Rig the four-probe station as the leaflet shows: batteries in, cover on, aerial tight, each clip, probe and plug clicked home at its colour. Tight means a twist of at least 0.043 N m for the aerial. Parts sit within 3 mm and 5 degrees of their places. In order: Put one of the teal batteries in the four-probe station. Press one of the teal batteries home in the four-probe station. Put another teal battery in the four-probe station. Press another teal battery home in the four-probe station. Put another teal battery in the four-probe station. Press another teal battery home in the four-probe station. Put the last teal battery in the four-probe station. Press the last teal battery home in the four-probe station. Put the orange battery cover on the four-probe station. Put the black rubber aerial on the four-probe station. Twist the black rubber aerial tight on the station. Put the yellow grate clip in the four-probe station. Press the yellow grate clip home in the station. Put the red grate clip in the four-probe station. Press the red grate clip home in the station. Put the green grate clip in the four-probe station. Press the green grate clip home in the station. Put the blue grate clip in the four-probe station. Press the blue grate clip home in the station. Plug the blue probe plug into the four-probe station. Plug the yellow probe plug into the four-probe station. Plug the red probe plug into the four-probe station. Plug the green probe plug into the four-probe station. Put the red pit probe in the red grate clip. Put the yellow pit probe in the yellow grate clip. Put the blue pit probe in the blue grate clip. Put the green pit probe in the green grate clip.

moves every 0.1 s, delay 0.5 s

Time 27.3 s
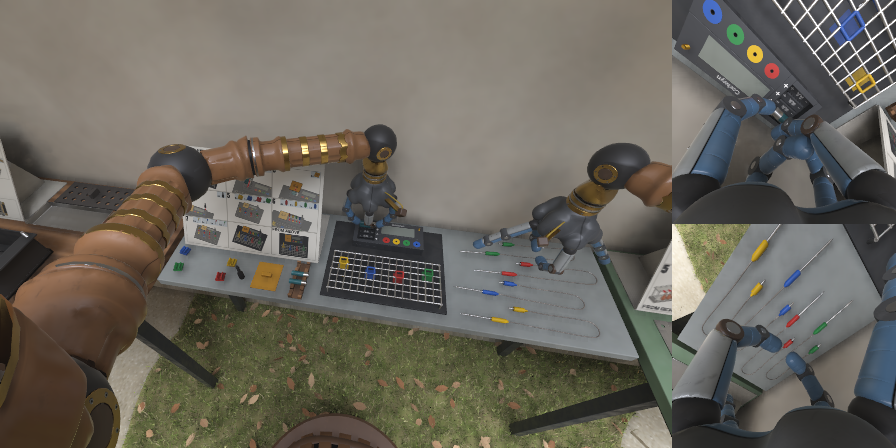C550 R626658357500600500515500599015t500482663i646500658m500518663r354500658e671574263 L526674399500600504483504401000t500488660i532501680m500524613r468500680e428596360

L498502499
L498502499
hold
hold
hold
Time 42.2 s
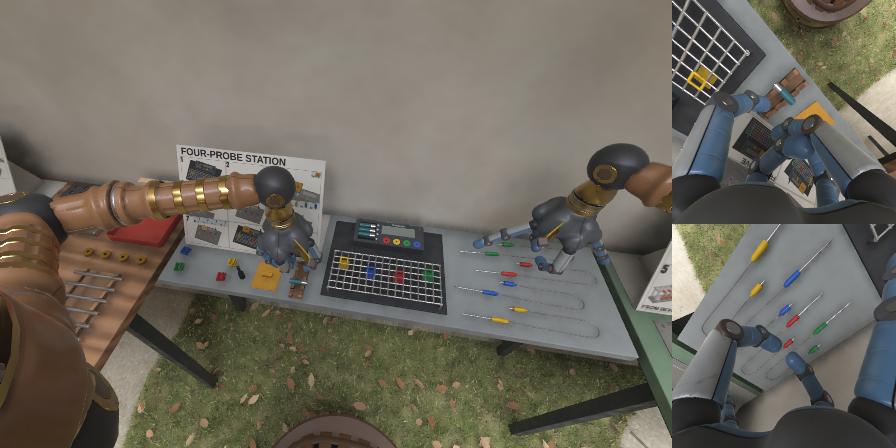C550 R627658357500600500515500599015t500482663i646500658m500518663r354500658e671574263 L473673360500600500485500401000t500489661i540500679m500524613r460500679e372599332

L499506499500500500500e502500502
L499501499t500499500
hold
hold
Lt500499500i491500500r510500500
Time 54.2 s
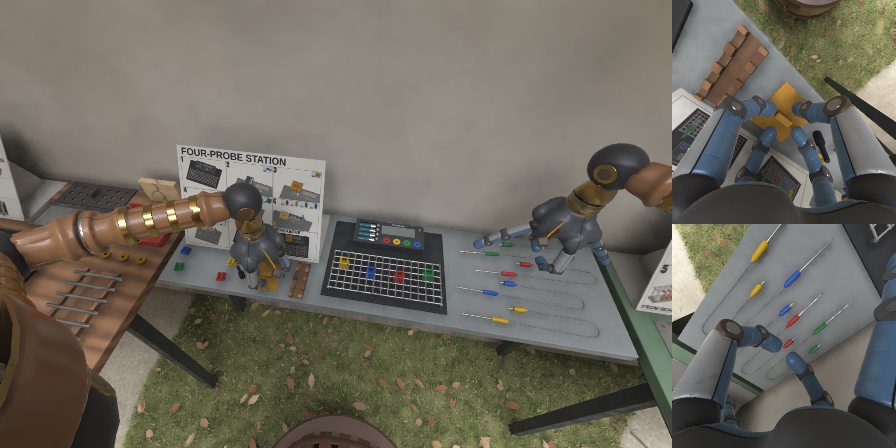C550 R627658357500600500515500599015t500482663i646500658m500518663r354500658e671574264 L453686362500600500483500402039t500529679i529500679m500471678r471500679e360604317

L499500499
Lt500495500i495500500m500504500r505500500
Lt500495500i495500500m500504500r505500500
Lt500495500i495500500m500504500r505500500
L499500499500499500500t500495500i500500499m500504501r501500500
Lt500495500i500500499m500504500
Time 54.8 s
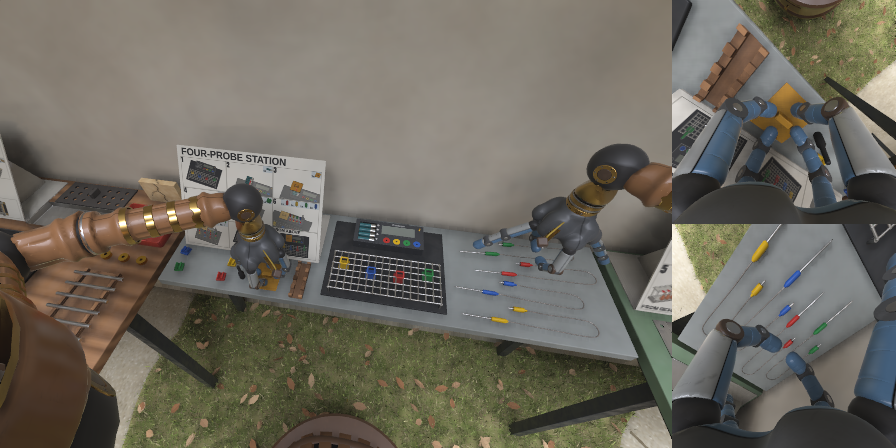C550 R627658357500600500515500599015t500482663i646500658m500518663r354500658e671575264 L453686362500600500483500402032t500525679i526500679m500474678r474500679e360604317

Lt500495500m500505500
Lt500495500m500506500
Lt500495500m500505500
Lt500499500m500506500
Lm500506499
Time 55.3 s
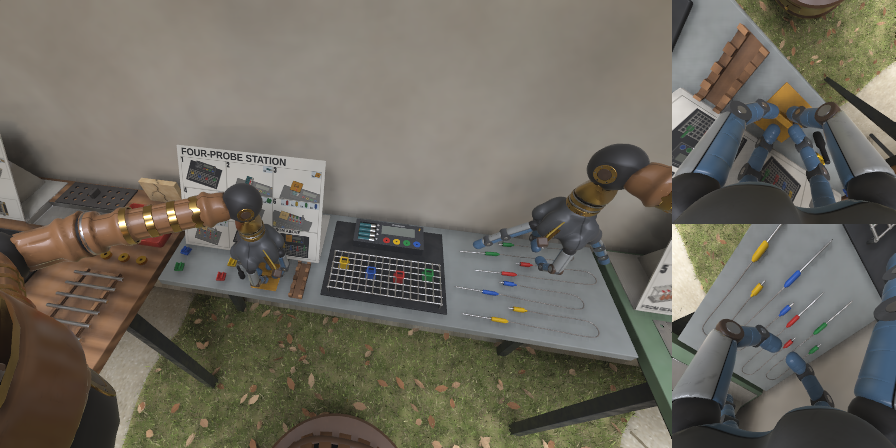C550 R627658357500600500515500599015t500482663i646500658m500518663r354500658e671575264 L453686362500600500483500401019t500517679i524500679m500479679r477499679e360604316

Lt500496497i495500497m500505497r506501497
L500501499t500489494i487500494m500511493r514500493
Lt500484491i480500490m500518488r520500489
Lt500484491i480500489m500519488r521500489
hold
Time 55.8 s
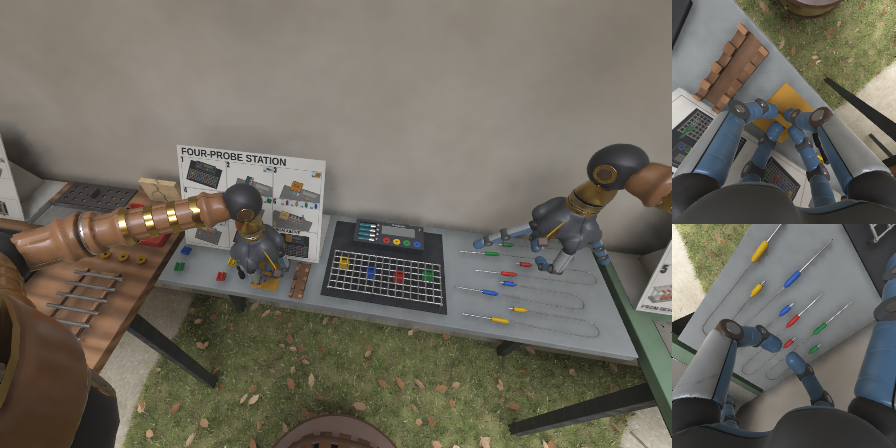C550 R627658357500600500515500599015t500482663i646500658m500518663r354500658e671575264 L453686362500600500483500401010t500514680i525500679m500485680r477500679e360604317

Lt500486492m500519488r520501489
Li481501490
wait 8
L500500499
hold
hold
L501491499
L503482499
L511479500
L521480500e514493521
L536479500i481502490r520502489e525495532
L548479500e536499539
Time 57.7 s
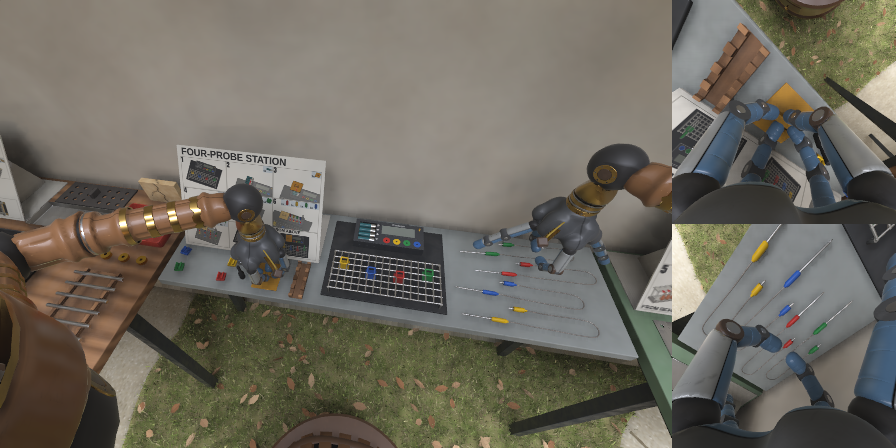C550 R627658357500600500515500599015t500482663i646500658m500518663r354500658e671575264 L453686362500600500483500401006t500512678i523500678m500486678r479499678e360604317

L557484497e544503541
L561490494e550505540
L563496493e555508537
L561499497e556507533
L553500516e552502528
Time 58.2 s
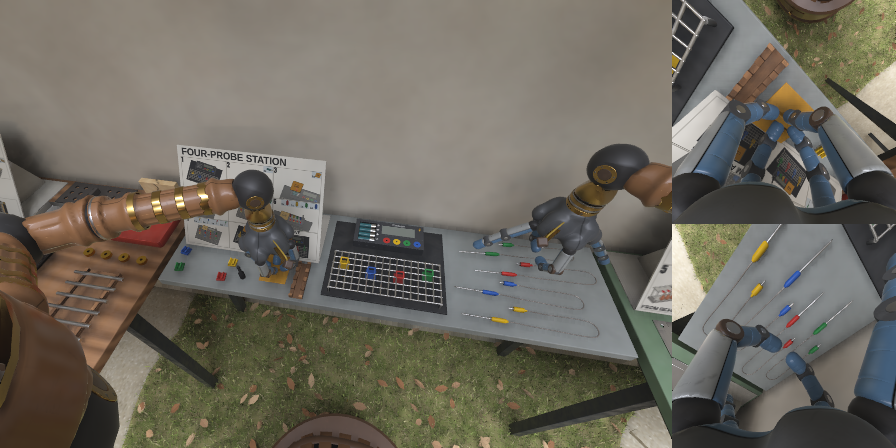C550 R627658357500600500515500599015t500482663i646500658m500518663r354500658e672574264 L466674363500600500483500401006t500512679i523500678m500486678r479500678e370601330

L544499537e547495524
L538499549e543493520
L535499552e542493517
L532499550e542492515
L529499546e539492512
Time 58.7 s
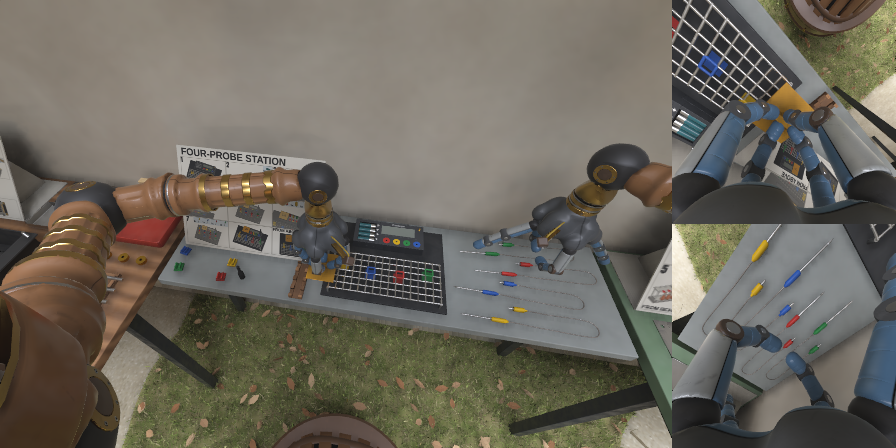C550 R627658357500600500515500599015t500482663i646500658m500518663r354500658e671574263 L499671362499600499483499401006t500512679i523500678m500486678r479500678e399603349

L522499536e531495508
L514498525e521496505
L505499513502499499500
hold
L497499500
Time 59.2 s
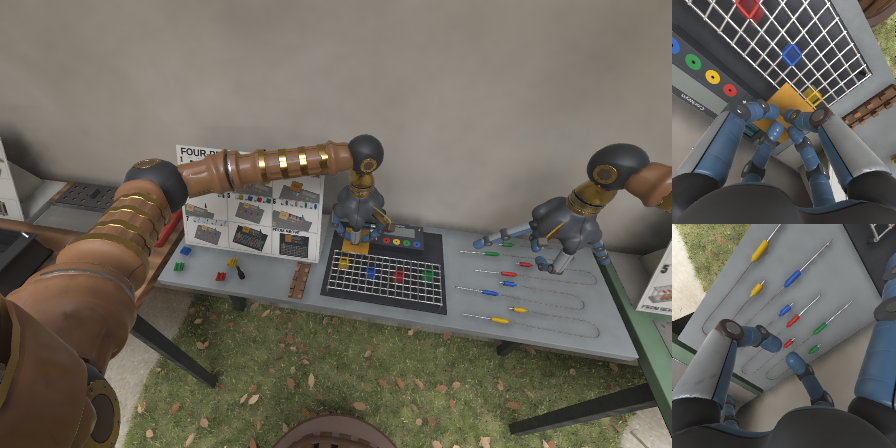C550 R627658357500600500515500599015t500482663i646500658m500518663r354500658e671574263 L520671387499600498483498401006t500512679i523500678m500486678r479500678e423599358

hold
hold
hold
L498499500
hold
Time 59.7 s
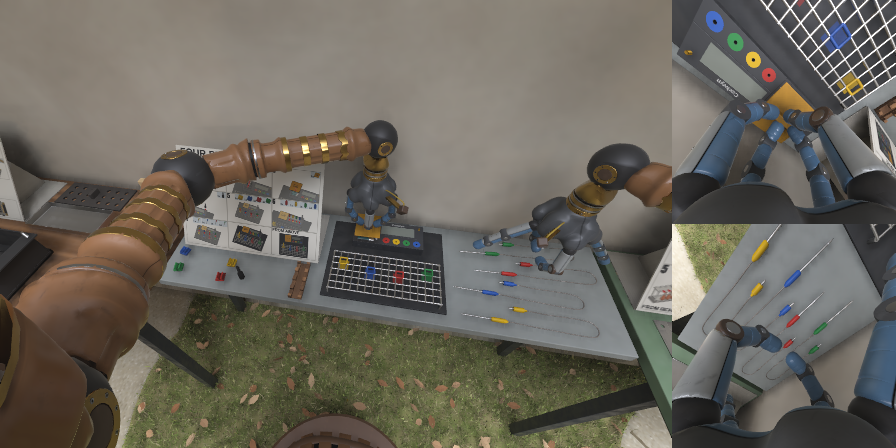C550 R627658357500600500515500599015t500482663i646500658m500518663r354500658e671574263 L526671396500600499484499401006t500512679i523500678m500486678r479500678e428597360

hold
hold
L499507499500501500500
L499513499
L499512499
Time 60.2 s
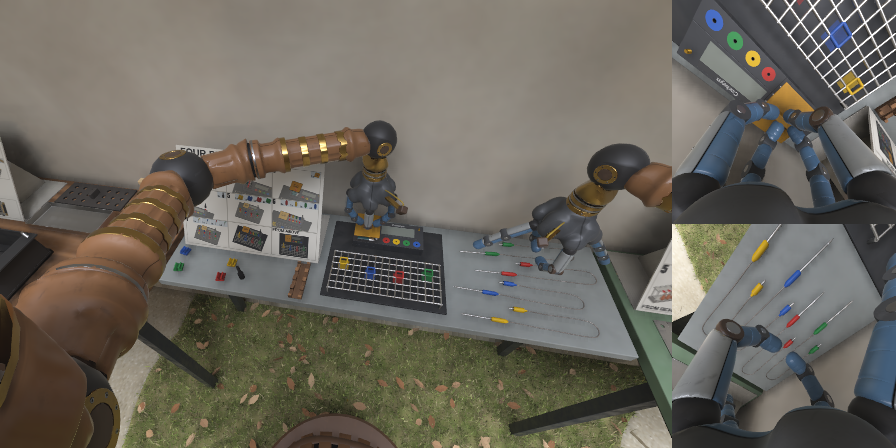C550 R627658357500600500515500599015t500482663i646500658m500518663r354500658e671574263 L526671397500600500484500401006t500512679i523500678m500486678r479500678e428597360

L498508499
L498506498
L499506499
L499506499
L499507499
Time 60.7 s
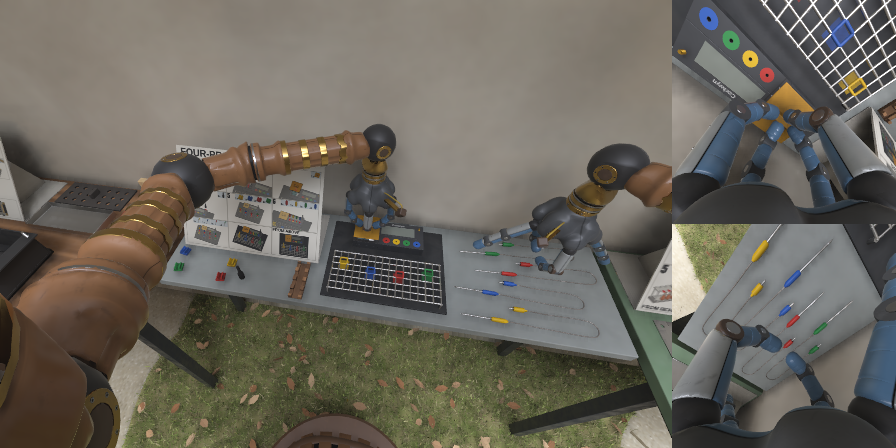C550 R627658357500600500515500599015t500482663i646500658m500518663r354500658e671574263 L526675397500600500484500401006t500512679i523500678m500486678r479500678e428600359

Li481503490r520503489
hold
Li480500489r520500489
hold
R498499498 Lt500489494i485500492m500515491r515500492
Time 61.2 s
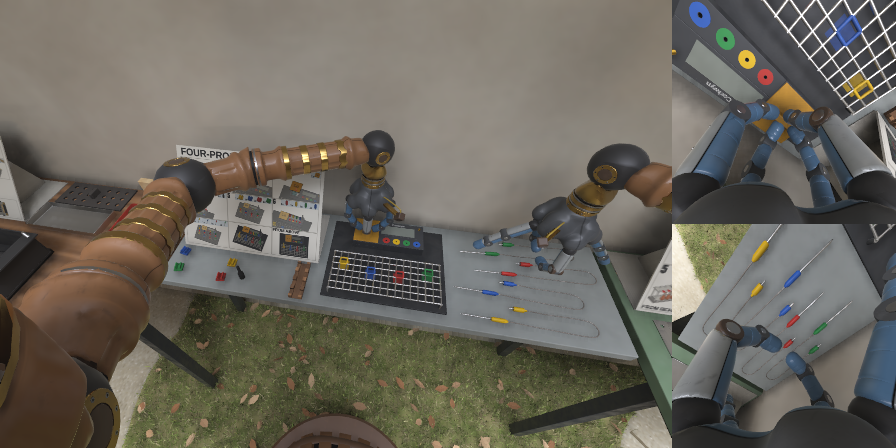C550 R627658357500600500515500599015t500482663i646500658m500518663r354500658e671574264 L526677397500600500483500401006t500512678i523500678m500486678r479500678e429601359

R494499490 L499503499t500496498i495500497m500505497r505500497
R489500480 L498500500t500501500i500501500m500499500r499500500
R482500468e504501483 L498499500t500502500i501500500m500499500r499500500e502496502
R477500458e505500478 L499498499t500502500i502500500m500498500r499500500
R473500452e505502475 L499491499t500502500i502500500m500498500r498500500
R472500449e504503475 L498483498t500507500i506500500m500493500r495500500
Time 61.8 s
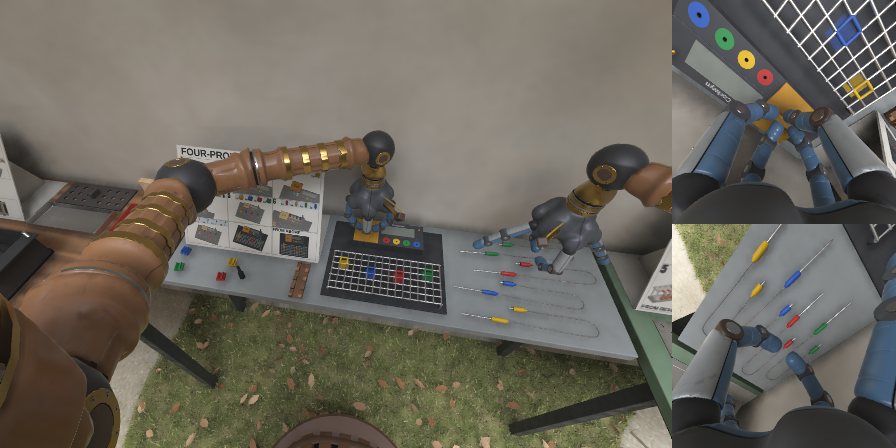C550 R626658357500600500515500599015t500482663i646500658m500518663r354500658e671575263 L526677397500600499483499401006t500512678i523500678m500486678r479499678e429601359

R473500450e503502477 L493480494501501500500t500514500i511500500m500487500r489500500
R475501455e502502481 L486483488501502500500i508500500r492500500
R479501464 L476485480501505500500i504500500r496500500
R485500475 L467486472501507501500i499500500r501500500
R492500487 L460486465502508501500i497500500r503500500
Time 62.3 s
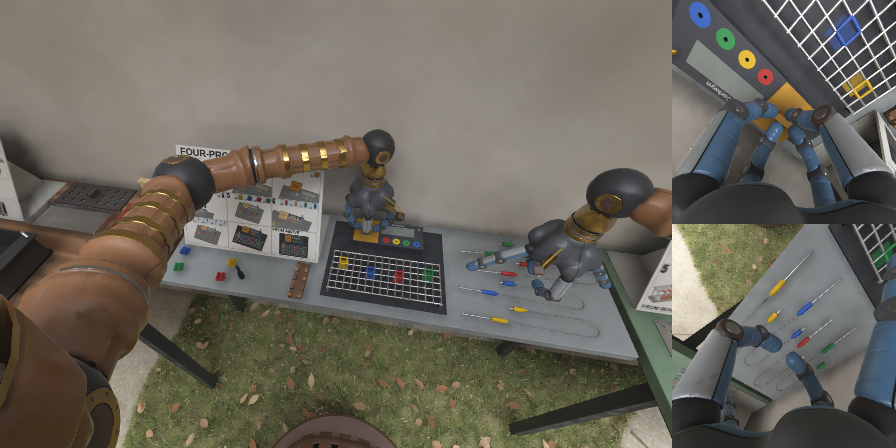C550 R615659336500600501515499599015t500482663i646500658m500518663r354500658e674575248 L526675397500600500484500401013t500515679i526500678m500483678r476500679e428598359

R497500496 L455486463502509500500i496500500e452496485
L447489470501509501500e448492482
L441492479501510502500e446493477
L439496488501510501500e446493472
L437499494501509501500e447492468
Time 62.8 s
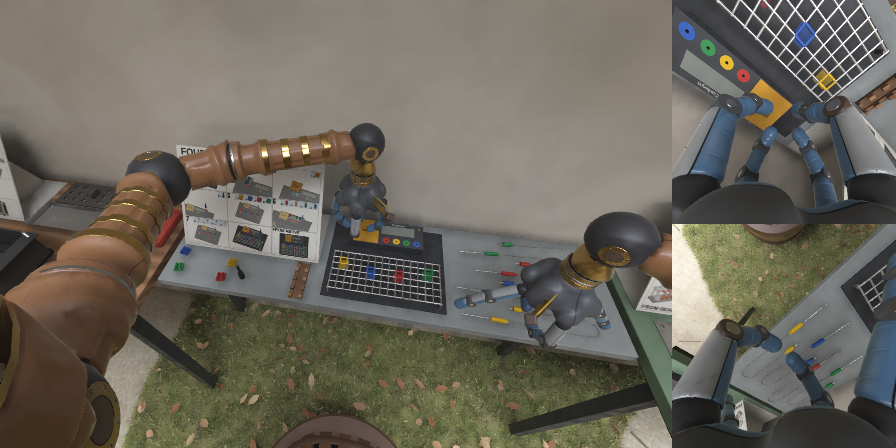C550 R605659317500600501515499599015t500482663i646500658m500518663r354500658e675576240 L514666387499600503475503403038t500529679i533500678m500471678r469500679e411596356

L436500497502509502500e449491465
L436500496502509502500e451489462
L437502493502509502500e453490458
L439505490502509502500e457491455
L443507487502508502500e461493453
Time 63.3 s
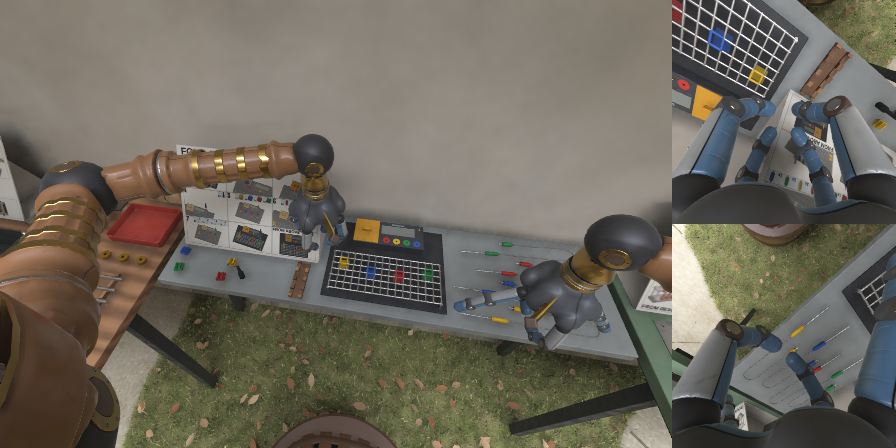C550 R605659317500600500515500599015t500482663i646500658m500518663r354500658e675576240 L484662375500600508458507410039t500529679i530500678m500471679r471500679e380593342

L449509484501508501500e467494454
L460509487501506501500
L473506490501504501500
L486503495
L496500498
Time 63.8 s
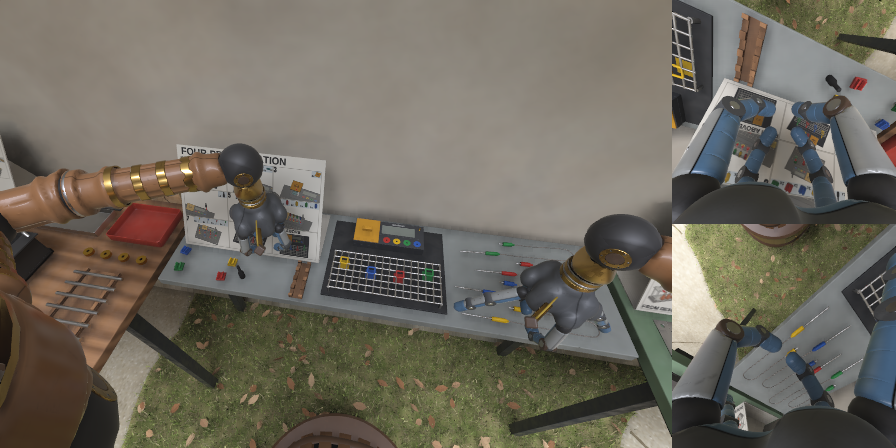C550 R605659317500600500515500599015t500482663i646500658m500518663r354500658e675576241 L451663372499599513442510419039t500529679i530500678m500471679r471500679e355588316

hold
hold
hold
hold
R500499498
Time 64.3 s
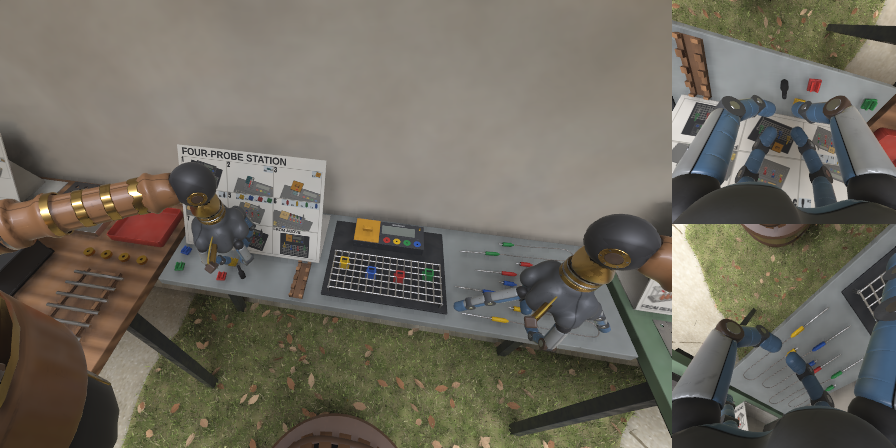C550 R605659317500600500515500599015t500482663i646500658m500518663r354500658e676576241 L435667367499599515436511424039t500529679i530500678m500471679r471500679e347586303

R500500498 L501499499
hold
hold
hold
R500499499 L500509491t500496500i496500500m500504500r504500500
L501519483
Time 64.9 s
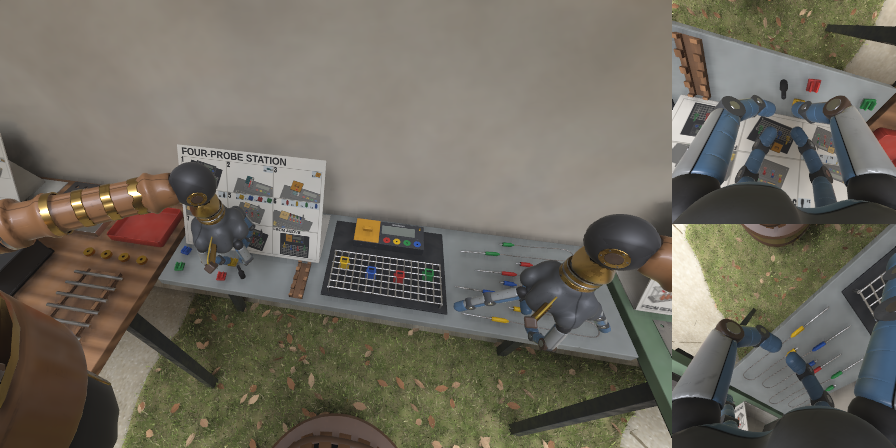C550 R605659317500600500515500599015t500482663i646500658m500518663r354500658e675576241 L435667367499599515436511424039t500529679i530500678m500471679r471500679e347586304

L501524485i496500500
L500525491t500498499i497500499m500503499r503500499
L500525496500500501500t500494497i492500496m500508496r509500496
L500522499t500499500i499500500m500501500r501500500e504511502
L500517499t500497499i496500498m500504498r505500498e502507501
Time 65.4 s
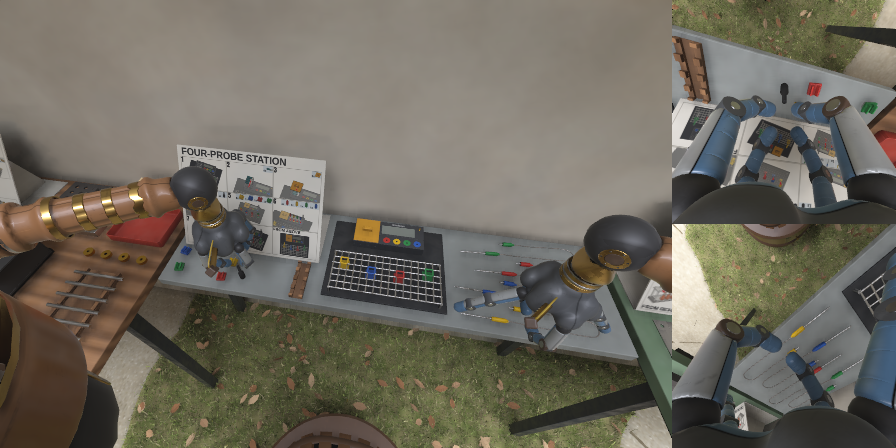C550 R605659317500600500515500599015t500482663i646500658m500518663r354500658e675576241 L436671364499599515436511424033t500526679i528500678m500473679r473500679e346589302

L500512499t500495498i493500497m500507497r507500497e501505500
L499506499t500502501i502500502m500497502r497500502
hold
hold
Lt500502501
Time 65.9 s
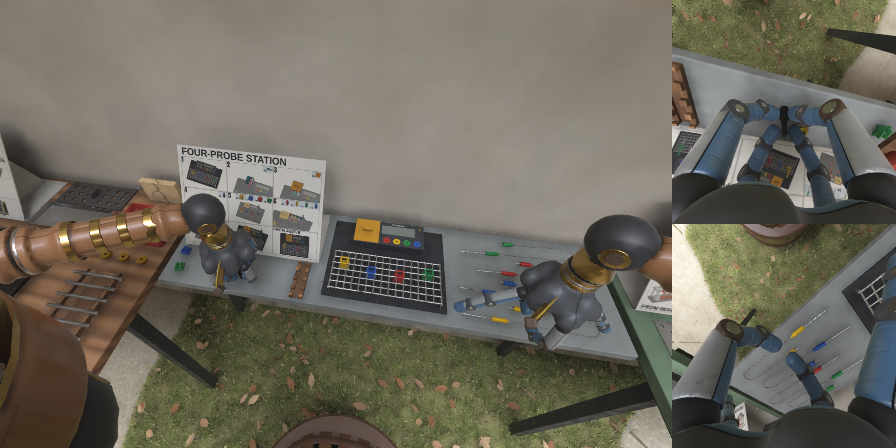C550 R605659317500600500515500599015t500482663i646500658m500518663r354500658e675576241 L436684362498599514436510424025t500522678i523500677m500478677r478500677e348596300

hold
Lt500498500i498500500m500503500r503500500
Lt500495500i495500500m500505500r505500500
Lm500505500r506500500
Lt500495500i495500500m500506500r506500500
Lt500495500i495500500m500506500r506500500
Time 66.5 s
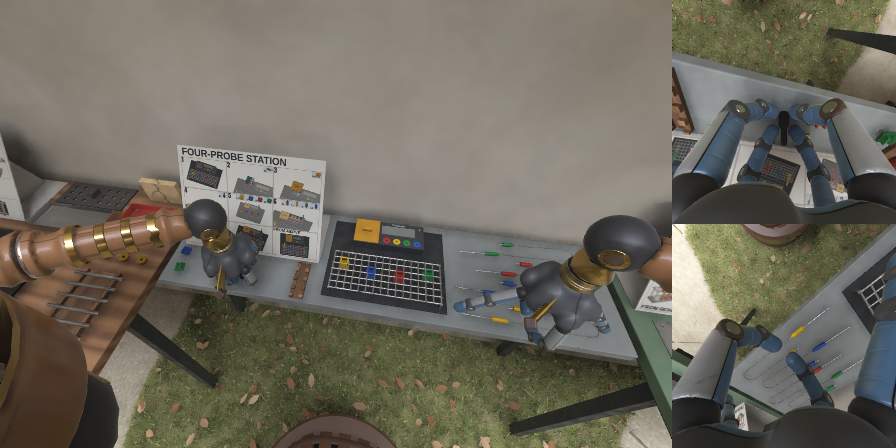C550 R605660317500600500515500599015t500482663i646500658m500518663r354500658e675576241 L435685362498599515436510424029t500524679i524500679m500476679r476500679e348597300

Lt500495500i495500500m500506500r506500500
Lt500495500i494500500m500506500r506500500
Lt500498499i497500498m500504498r504500498
Lt500495496i491500494m500510493r510501493
Lt500491494i486500491m500515490r515501490
L500500499t500490494i485500491m500515491r516500490
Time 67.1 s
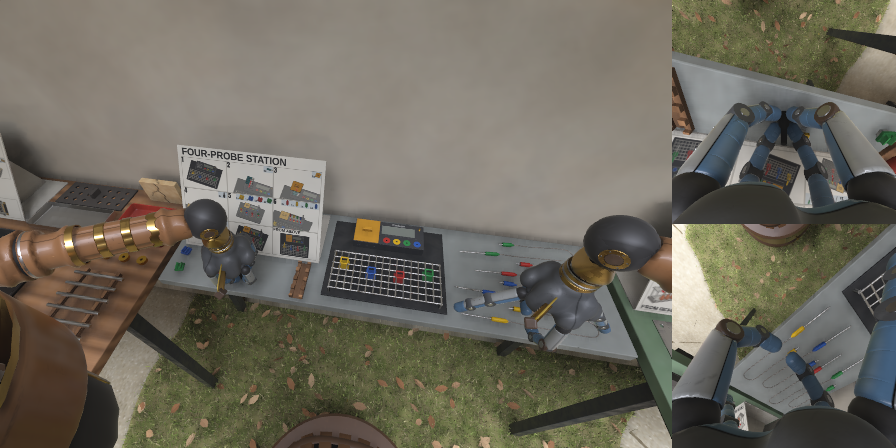C550 R605660317500600500515500599015t500482663i646500658m500518663r354500658e675576241 L436685362498599515436510424015t500517679i518500679m500483680r483500680e348597300

hold
Lr515500492
Lm499514492
hold
hold
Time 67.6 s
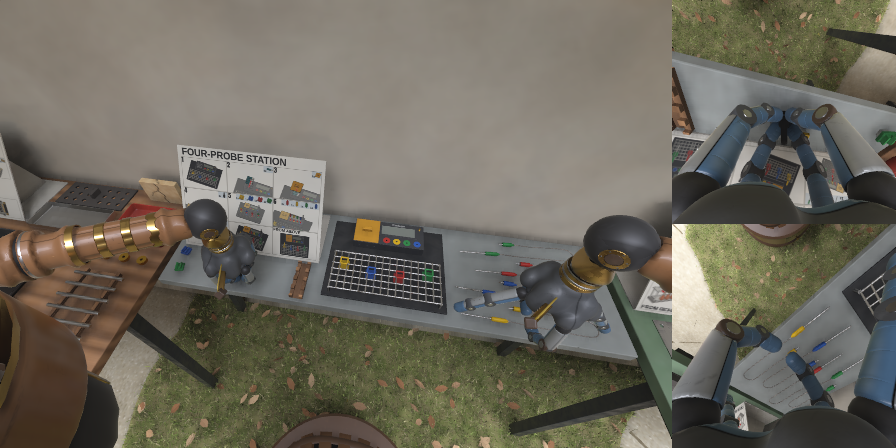C550 R605660317500600500515500599015t500482663i646500658m500518663r354500658e675576241 L436685362498599515436510424011t500516679i516500679m500485678r486500679e348597300

L501490499
L504480500
L512478503500501500500
L523481506
L538480510500502500500
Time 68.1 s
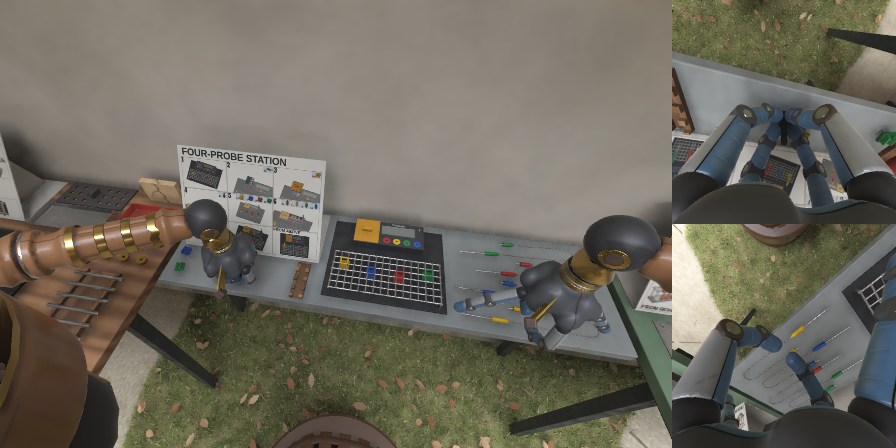C550 R605660317500600500515500599015t500482663i646500658m500518663r354500658e675576241 L436686362498599515436510424011t500515678i516500678m500485678r486500679e348597300

L550479512500503500500e531498550
L558484511500504500500e540499555
L563490509500504500500e547504554
L565495507500503500500e552508551
L565498506500503500500e555509546
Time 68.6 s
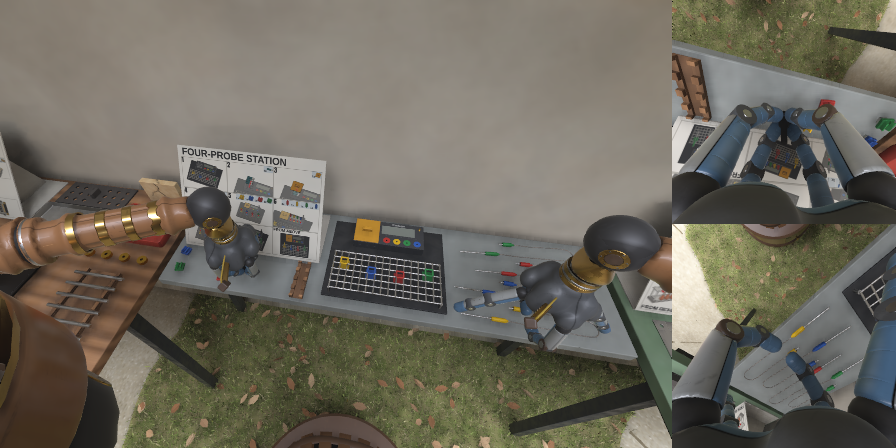C550 R605660317500600500515500599015t500482663i646500658m500518663r354500658e676576241 L443676364499599515435510425011t500515678i516500678m500485678r486500679e353595311

L565499505500504499500e556508540
L564499505500504499500e558505536
L564499505500504499500e560504532
L564499506500504499500e561503527
L564499506501503499500e562502523
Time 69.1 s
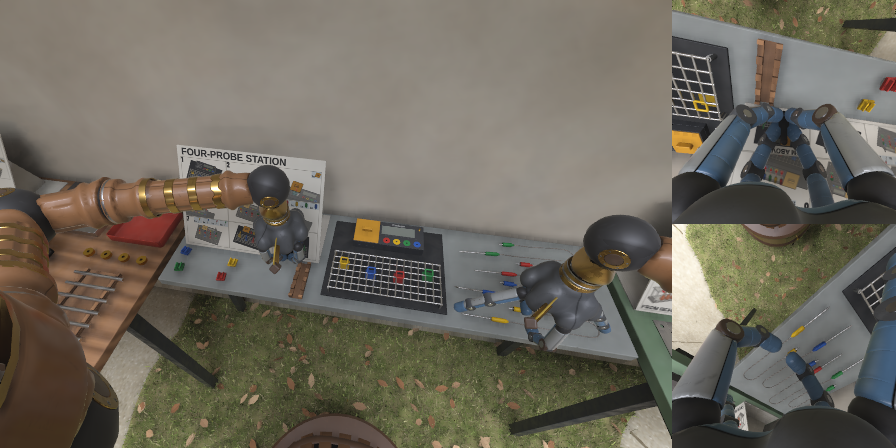C550 R605659317500600500515500599015t500482663i646500658m500518663r354500658e675576241 L476670369499599514430509429011t500515678i516500678m500485678r486500679e379596339

L564500505501503499500e562501519
L564500507500504499500e563499515
L562499511500504499500e560499510
L558499521501504499500e558496507
L553499531501504499500e555493504
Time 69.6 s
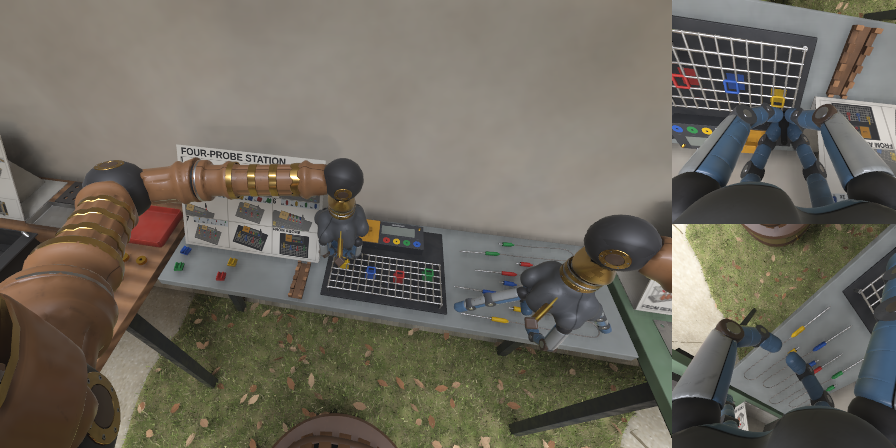C550 R605660316500600500515500599015t500482663i646500658m500518663r354500658e675576240 L512670373500599513425508434011t500515678i516500678m500485678r486500679e412598356

L549498538501503498500e552492501
L542499538501503498500e548491499
L532499531501503498500e538495497
L521498522e527497497
L509498512t500490494i486499492m499513493r515501491
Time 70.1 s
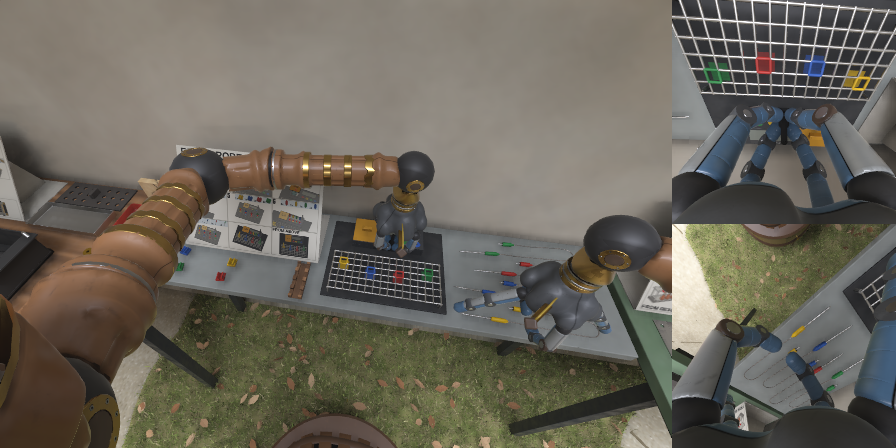C550 R605659316500600500515500599015t500482663i646500658m500518663r354500658e675576241 L547670381500599512421507439011t500515678i516500678m500485678r486500679e446595362

hold
hold
hold
hold
hold
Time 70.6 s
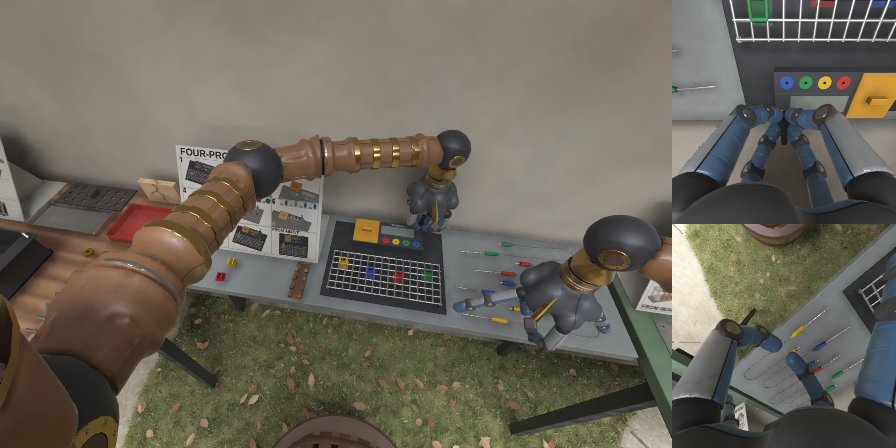C550 R604659316500600500515500599015t500482663i646500658m500518663r354500658e674576240 L566670396501599511418507443011t500515678i516500678m500485678r486500679e464592361

hold
L498499500
hold
L498499500
hold
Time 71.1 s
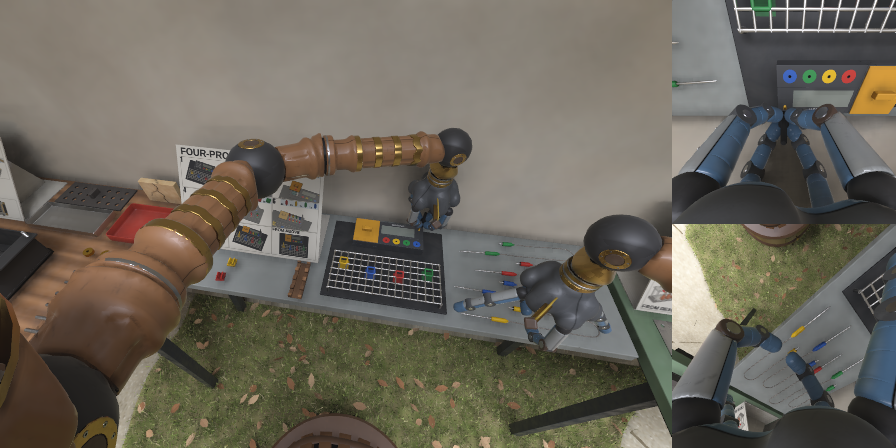C550 R605659316500600500515500599015t500482663i646500658m500518663r354500658e675576240 L566670397502599512419508443011t500515678i516500678m500485679r486500679e464592361

hold
L498504499
L498509499
L498509499
L499506499501501500500
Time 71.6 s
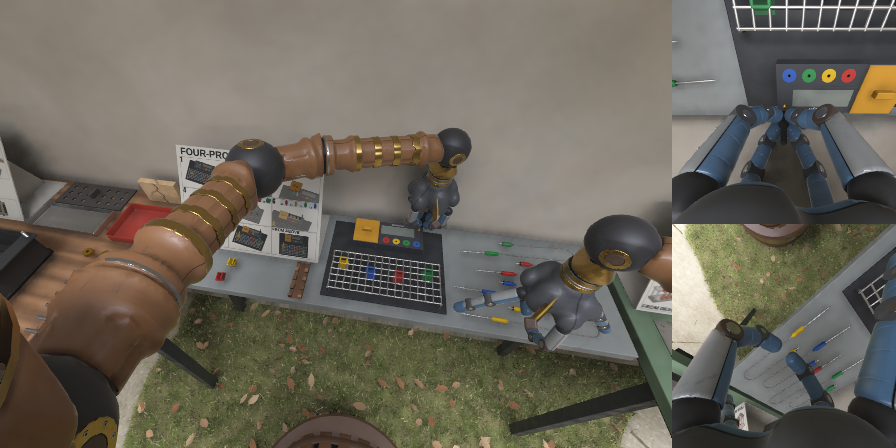C550 R605659316500600500515500599015t500482663i646500658m500518663r354500658e674576240 L566670397502599512419509443011t500515678i516500678m500485679r486500679e463592361

L499504499
L499503499500500500500
L498503499
L499503499
hold
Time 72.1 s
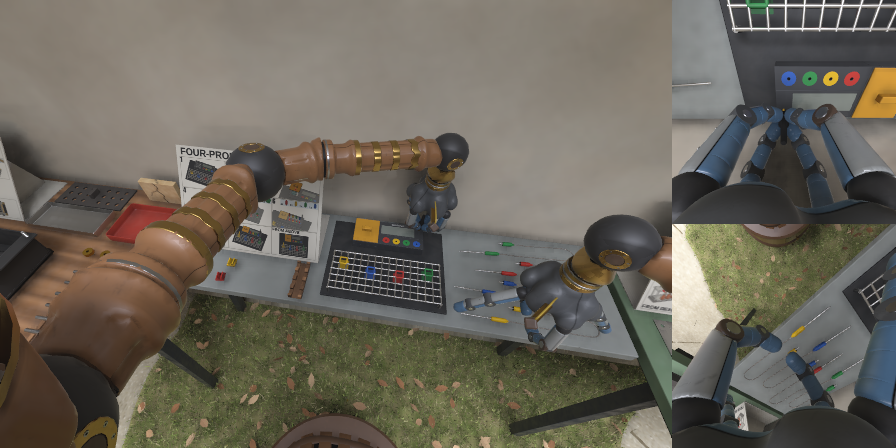C550 R605659316500600500515500599015t500482663i646500658m500518663r354500658e674576240 L566673397502599512418509443011t500515678i516500678m500485679r486500679e463594360

hold
hold
hold
Lt500493496i489500494m499510494r512501493
Lt500498499i496500498m500504498r504500498
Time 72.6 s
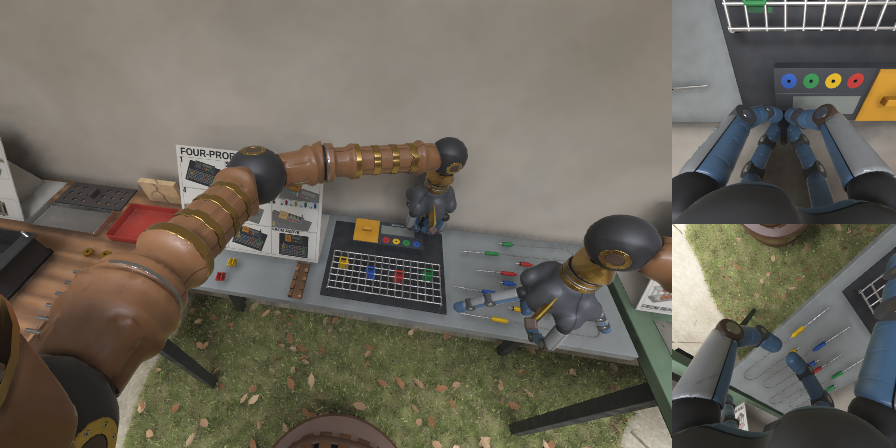C550 R605659316500600500515500599015t500482663i646500658m500518663r354500658e674576240 L566676397502599512418509443011t500515678i516500678m500485679r485500679e464595360

Lt500501500i501500500m500499500r499500500
Lt500501500m500499500r499500500
Lt500502500i502500500m500498500r499500500
Lt500502500i503500500m500498500r498500500
Lt500504500i504500500m500496500r497500499
Lt500502500i503500500m500497500r497500499
Lm500497500r497500500
Lt500501500r497500500
Li501500500
Lr499500500
L498499499501497499500
L498500498503482497500e499523493
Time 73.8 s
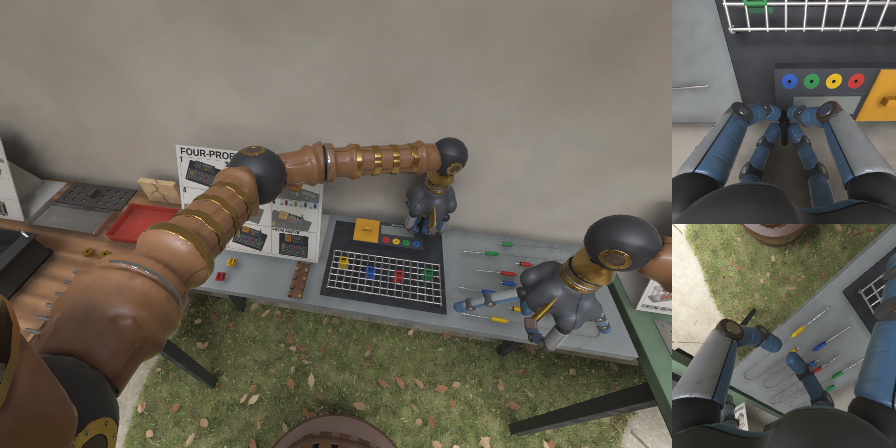C550 R605659316500600500515500599015t500482663i646500658m500518663r354500658e674576240 L566675397502599512418509443022t500520679i521500678m500479679r480500679e464595360

L499500498506466494500
L499501498507460491500
L499499498507459489500
L498500497506457488500
L499500498504456487500
L499500498502456487500e503521489
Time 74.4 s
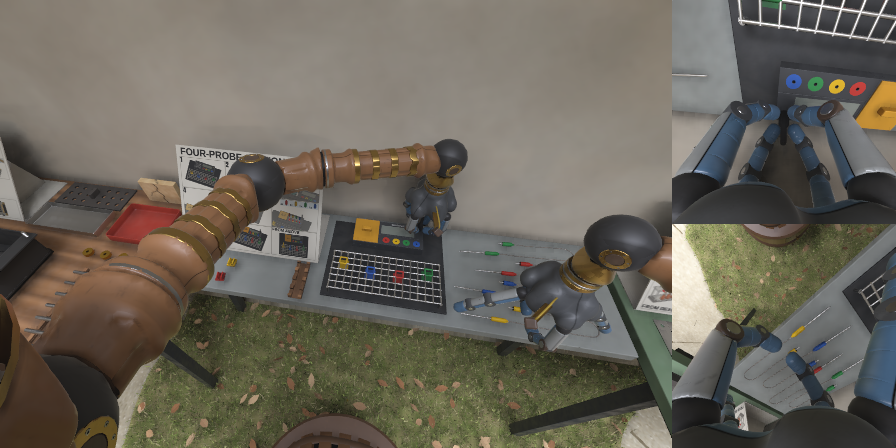C550 R605659316500600500515500599015t500482663i646500658m500518663r354500658e674576240 L566676397503598517437515424023t500521679i521500678m500479679r478500679e462602358

L499500498500456487500
L499499499499455486500e507519489
L499500499498455486500
L499499499498456486500e509518488
L499499499498456487500
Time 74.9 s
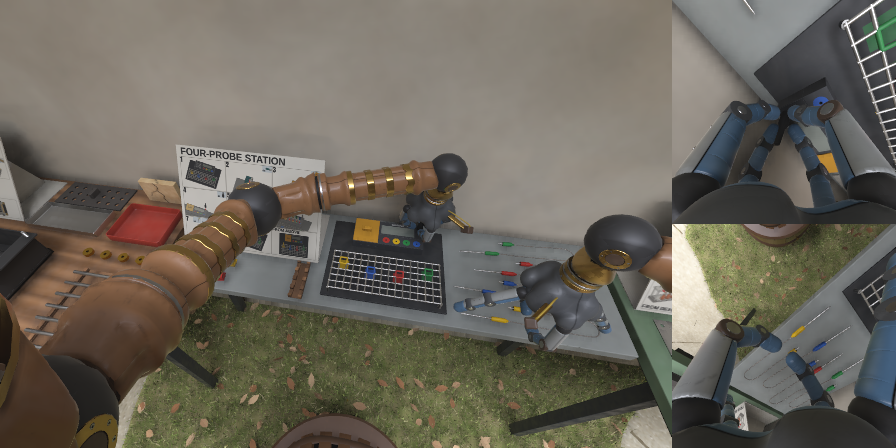C550 R605659316500600500515500599015t500482663i646500658m500518663r354500658e675576240 L566676397505596529517528405023t500521679i522500678m500478679r478500679e460615353

L499499499499468490500
L499500498500486496500
hold
hold
hold
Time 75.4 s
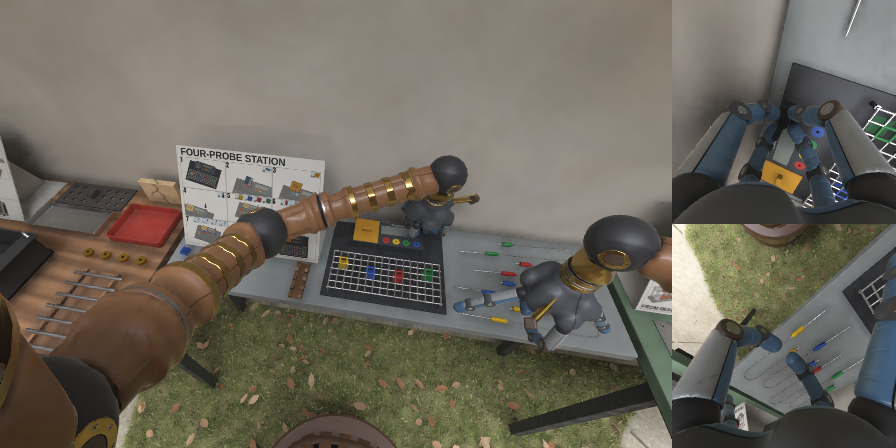C550 R605660316500600500515500599015t500482663i646500658m500518663r354500658e674576240 L566676397505596529587510452023t500521679i522500678m500478679r478500679e463626346

hold
hold
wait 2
Lt500497500i497500500m500504500r503500500
Lt500496500i496500500m500505500r505500500
Lt500496500i496500500m500506500r505500500
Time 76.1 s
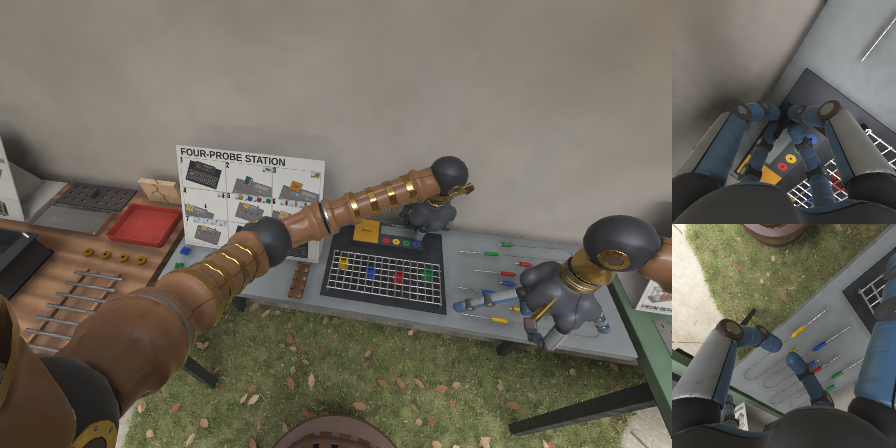C550 R605660317500600500515500599015t500482663i646500658m500518663r354500658e674576241 L566676397505595529593507463023t500521679i522500678m500478679r478500679e464628345

Lt500496500i495500500m500505499r506500499
Lt500496500i495500500
Lt500498499i496500498m500505497r505500497
L499499499t500496497i492500495m500510495r509500495
Lt500495496i491500494m500511494r511500494
Lr510500494
hold
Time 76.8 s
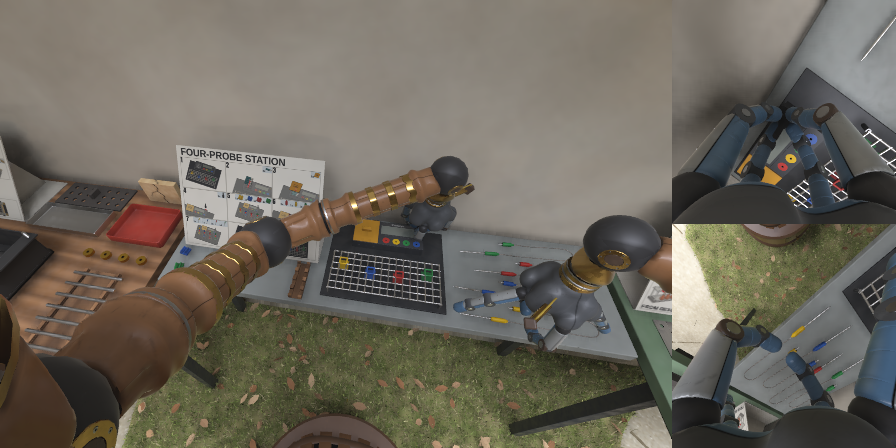C550 R605660317500600500515500599015t500482663i646500658m500518663r354500658e674576241 L566676397505595529593507463014t500516679i517500680m500483680r483500679e464628345

L499498498500505501500r509500495
L499498498501523506500e497488509
L499498499503540512500
L499498499503547515500t500494497i490500494m500511494r510500495e496477515
L499498499502549515500t500493496i489500493m500513492r512500493
L499498499502549515500t500493496i488501493m500515491r513500493e497476513
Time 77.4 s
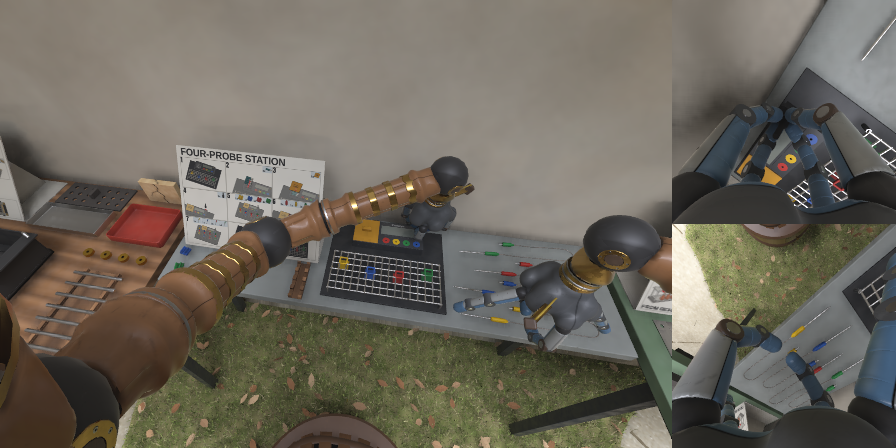C550 R605660316500600500515500599015t500482663i646500658m500518663r354500658e674576240 L566676397505596529592507461012t500516678i516500678m500485679r484500678e464627345

L499497499502548515500
L498497499502548515500m501516491e499475512
L498498499502548515500i490501494
L498498499503549515500e500476510
L499498499503549515500i491502495r514499492
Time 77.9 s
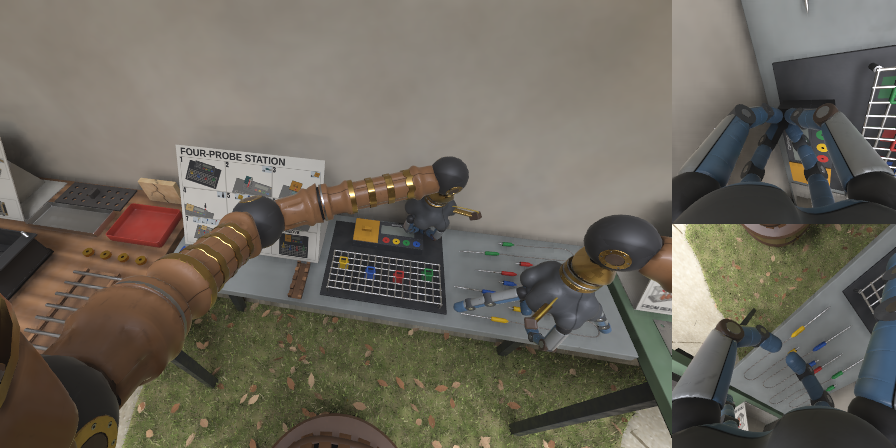C550 R605659316500600500515500599015t500482663i646500658m500518663r354500658e674576240 L566676397505595530526528407011t500515677i515499677m499484679r484500678e460616353

L499498499502548515500e503478507
L499498499502548515500
L499498499503548515500e504478506
L498498499503548515500i493501497m503515491r515497491
L498498499503548515500e505479505
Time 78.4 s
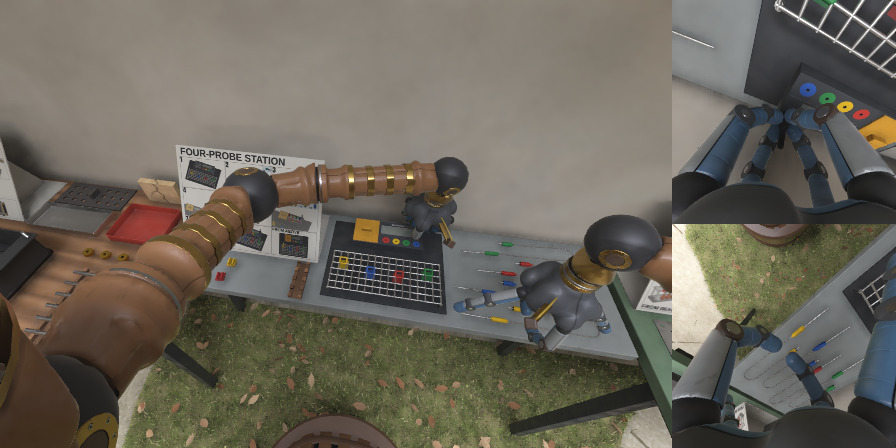C550 R605659316500600500515500599015t500482663i646500658m500518663r354500658e674576240 L566676397505595530435526429011t500515677i514499676m498484679r484501679e459603358

L498498499502547515500
L499498499502546515500e507480503
L499498499503546514500m502513492
L498498499503546514500
L498498499503546514500t499490495m501511494e508483502
